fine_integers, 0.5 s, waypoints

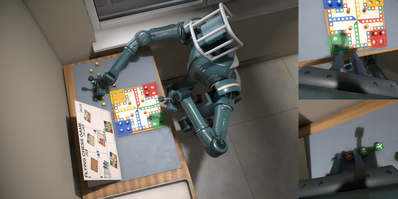R 725 -127 35, 56 -12 -82, -21 -98 0, 30. L 350 150 154, 33 -18 -93, -43 -90 2, 29. Base. Camera 589 673 1576, -11 -38 -92, -95 31 -2
72520,-12739,3505,29265,-3066,9129,2952,34972,14954,15431,29162,-6464,5581,2941,0,0,0

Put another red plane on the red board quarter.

72494,-12768,3190,29294,-3092,9129,0,34975,14937,15420,29161,-6465,5582,2941,1,2,0
